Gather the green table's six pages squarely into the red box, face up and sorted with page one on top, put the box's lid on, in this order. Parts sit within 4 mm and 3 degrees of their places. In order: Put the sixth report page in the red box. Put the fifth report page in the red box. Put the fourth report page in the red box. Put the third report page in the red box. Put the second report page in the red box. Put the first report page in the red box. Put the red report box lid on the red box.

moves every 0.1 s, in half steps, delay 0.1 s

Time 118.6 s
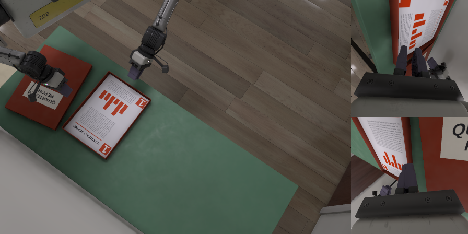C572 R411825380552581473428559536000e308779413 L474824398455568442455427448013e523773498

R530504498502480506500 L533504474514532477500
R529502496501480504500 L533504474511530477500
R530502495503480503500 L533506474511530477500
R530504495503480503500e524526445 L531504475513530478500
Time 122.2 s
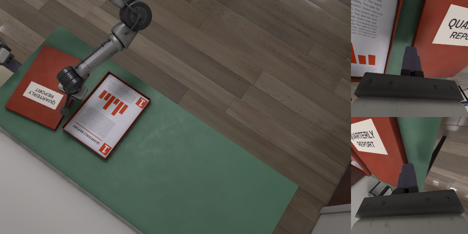C572 R352834409546586479422550536000e260795459 L415833381487599506410486541000e478768433

hold
hold
hold
hold
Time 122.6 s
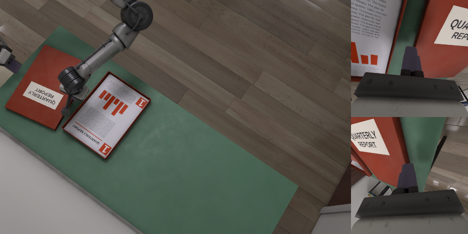C572 R353834408546586479422550536000e261795459 L415833380487599506410486541000e478768433

hold
hold
R504516499 L498516501
R509534498 L500532503
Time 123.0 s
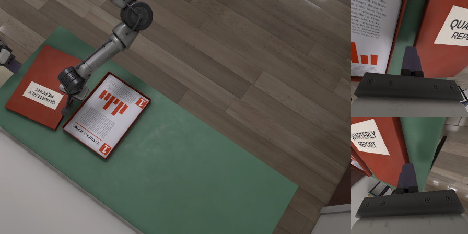C572 R353834408546586479422550536000e261795459 L415833380487599506410486541000e478768434

R510542496 L501544504
R509538498500498500500 L500540503
R504524499 L500526500
R502510499 L499508498
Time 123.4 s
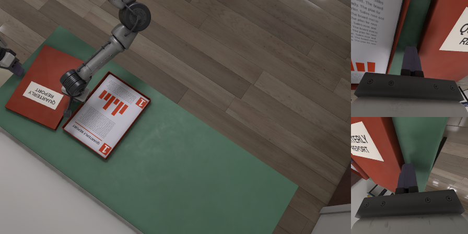C572 R355841408546586479421550536000e263796459 L416840381487599506410486541000e476771434

hold
hold
hold
hold
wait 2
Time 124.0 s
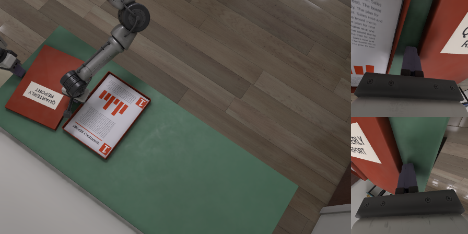C572 R355842408546586480421550536000e263796459 L415841381487599506410486541000e475772434

hold
R505500496 L495500504
R510500494 L491500505
R513500494 L487500506
R512500495 L488500505
R507500496
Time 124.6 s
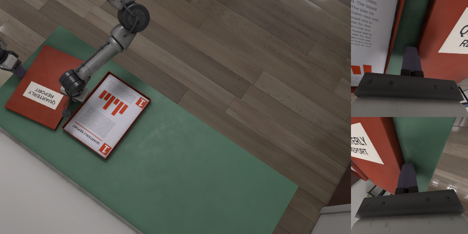C572 R357842407546586480421550536000e265797458 L414841382487599506410486541000e475772434

R504496499 L494496502
R504478499 L494478502
R504456499 L496456501
R512440495 L502440499
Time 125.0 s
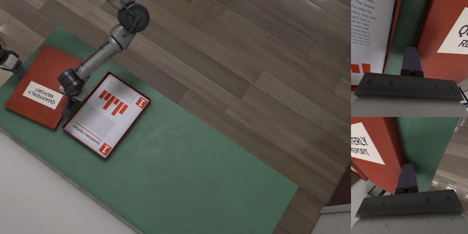C572 R357841407545587480421550536000e266797458 L414840382488599505410487540000e475772434

R523440490499502498500 L513440491
R552458478499504498500e554522479 L540458476501504502500
R581480469500506497500e583530470 L566478460502506499500
R600492460500508497500e600532468 L583490449502508499500
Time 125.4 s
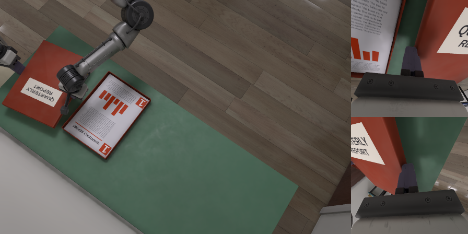C572 R361830405545587479421550537000e270799456 L417829380488599506410487541000e479767434

R603496460499508496500 L586494446500508500500
R600498460499508496500 L584498450500508500500
R599500461500508497500 L581498450500508500500
R600500460500508497500 L583498449502510499500
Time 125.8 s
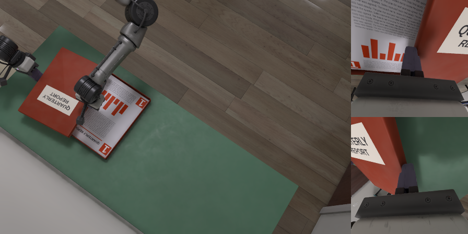C572 R380830397545586477424551541000e291805450 L435828369490599506412488546000e483761432

R603498460499508496500 L584496447502510499500
R602496459499508496500e596494464 L584498447500508500500
R602498459499508496500e595488462 L583498449500508500500
R602498459499510496500e595482462 L583498449500508500500
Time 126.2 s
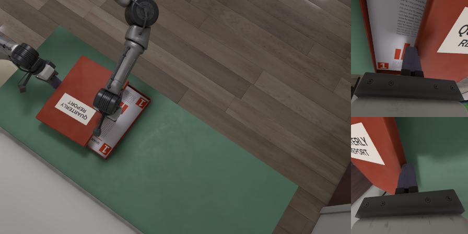C572 R400830389545586474427552545000e311805444 L453827358492599507415489551000e483758428

R597498463499508496500e582480454 L578498450500508497500
R576508471499506496500e553482445 L559512464499506498500
R548518479500504497500e525486449 L534522478500504500500
R521516490e509492468 L509520492
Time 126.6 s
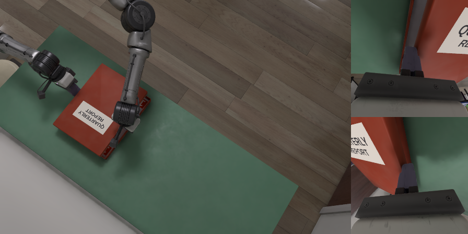C572 R418831382545585472431553549000e326801434 L469827348494600507417491555000e479755422

L499508498
R506498498
hold
R505498496
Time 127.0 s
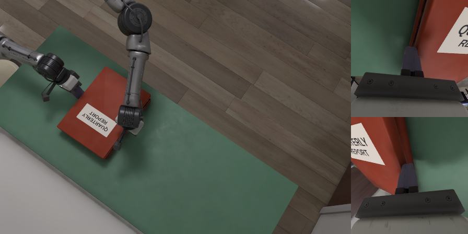C572 R420833381544585472431552550000e327800431 L471830347494600508418490556000e478756420

hold
R505506496 L494510502
R505518496 L496522501
R507520499 L497524503501502502500
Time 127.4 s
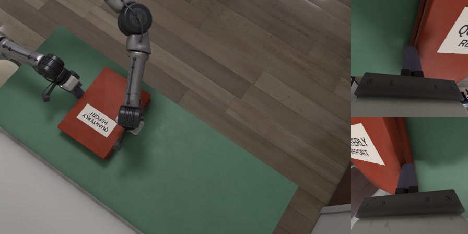C572 R420835381545585472431553550000e327800430 L471831347494600508417491556000e477757420

R511512501e504496489 L501516504
R516504500498500501500e504494478 L505514503501502504500
R512506495498500507500e506494473 L504522502501500510500
R505512496498500507500e505496482 L496530501501500510500
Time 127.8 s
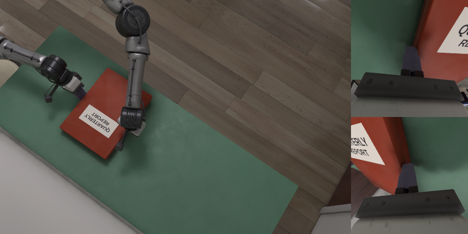C572 R422837381543586472430552550000e327800429 L473834347492599508418489556000e476757419

R500520497 L493534504
R499518498 L490524504
L491512502
hold
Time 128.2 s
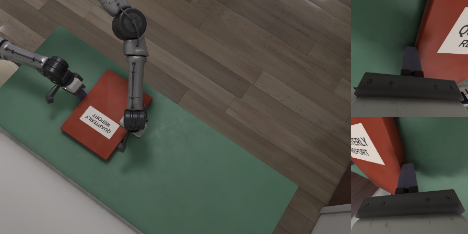C572 R422840381541586472429550550000e327800427 L473839347489599507418487556000e473760418

hold
R493502504 L500504497
R484498509 L509500489
R478482514 L517482486
R476460515500500500540 L522458483500500500540
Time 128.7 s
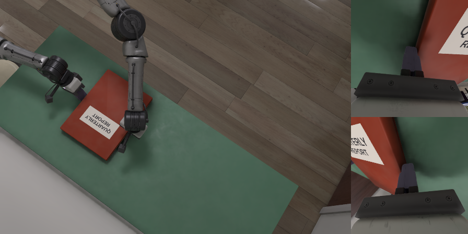C572 R420840382541586471429550549000e326800428 L473839346489599508418486556000e471760417

R476436518500500500540 L531434481500500500540
R469422522500500500540e474506507 L536420477500500500540
R466414522500500500540e479504503 L536412477500500500540
R467414521500500500540e484502500 L531414478500500500540
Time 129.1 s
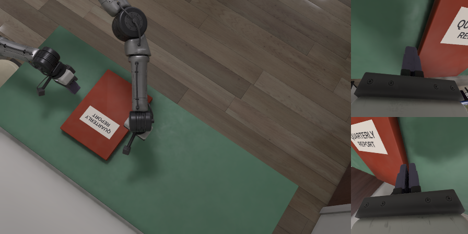C572 R415828386542586471429551549008e321802430 L479827342489599508418486556000e474754415

R473426518501500502540 L527426482500500500540
R481444514501500502534 L521444487500500500540
R488470508 L510470494501500502533
L503490497
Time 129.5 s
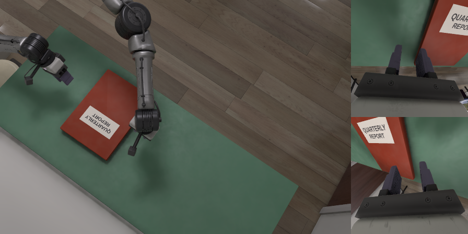C572 R409813390541587472429550550044e319802430 L485812338489599508418486556036e477747413

L500500500500500500500
hold
hold
hold
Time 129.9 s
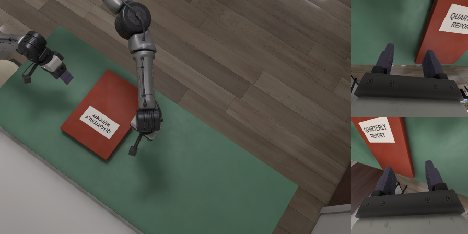C572 R408812390541587472429550550060e319802431 L485811338488599508418486556060e477746413

hold
hold
hold
hold
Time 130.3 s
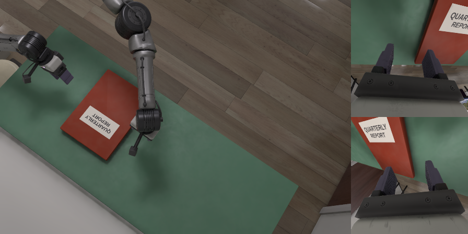C572 R409812390541587472429550550060e319802431 L485811338488599508418486556060e477746413

hold
hold
hold
hold
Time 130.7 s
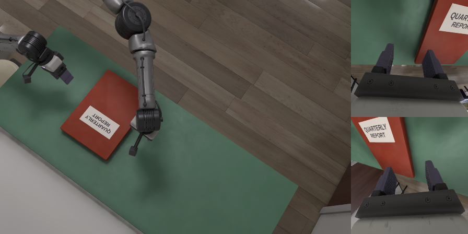C572 R409812390541587472429550550060e319802431 L485811338488599508418486556060e477746413

done
